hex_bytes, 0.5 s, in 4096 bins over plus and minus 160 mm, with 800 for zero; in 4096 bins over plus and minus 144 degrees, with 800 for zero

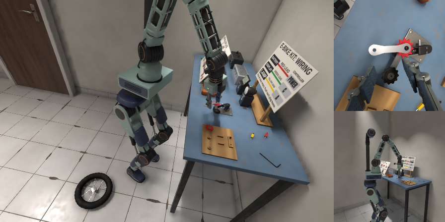R 317 539 713, 28 93 23, 75 -36 55, 54. Base. Camera 662, 7 66 75, 99 -11 0

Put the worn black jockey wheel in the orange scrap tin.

6F172179276F86EAE89B4800800800
